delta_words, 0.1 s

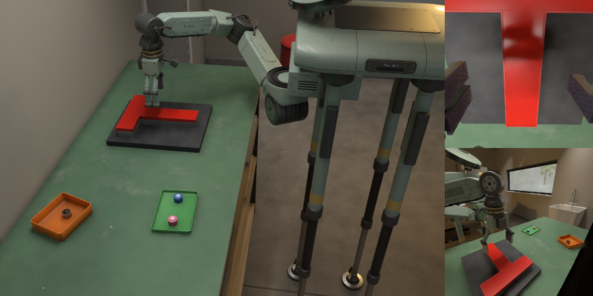R -235 807 1359, -1 100 -1, 14 1 99, 100. Base. Camera 943, -1 61 79, 100 1 0

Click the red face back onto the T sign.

R right 49 up 9 near 12 tipaway 0 B500500500
